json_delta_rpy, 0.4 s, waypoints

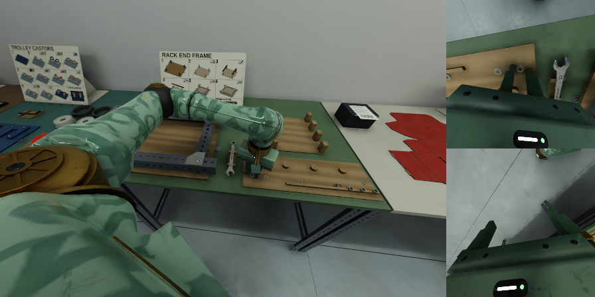R 341 -457 207, 0 -1 -100, 0 100 -1, 110. L 470 181 17, 0 0 -100, -23 97 0, 24. Base. Head 42 46. Camera 179 54 448, 51 47 -72, 67 -74 0

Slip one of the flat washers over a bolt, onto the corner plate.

{"right": {"position": {"x": 0.0, "y": -0.1, "z": 0.0}}, "left": {"position": {"x": -0.5, "y": 0.4, "z": -6.9}, "rotation": {"roll": -0.1, "pitch": -0.1, "yaw": 0.0}}, "base": {"forward": -0.2, "left": 0.1, "turn_left": 0.0}, "head": {"pan": -0.2, "tilt": 0.0}}
